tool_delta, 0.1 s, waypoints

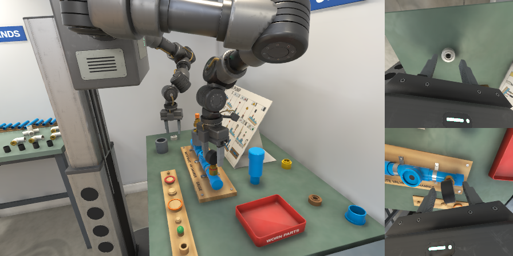R 46 372 623, 0 100 0, 58 0 -82, 64. L -129 443 1044, 0 100 0, 100 0 -9, 53. Base. Camera 491, -2 38 92, 100 6 0

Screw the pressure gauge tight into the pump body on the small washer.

R501501499500500501452 L500500500500500499500 B500500501
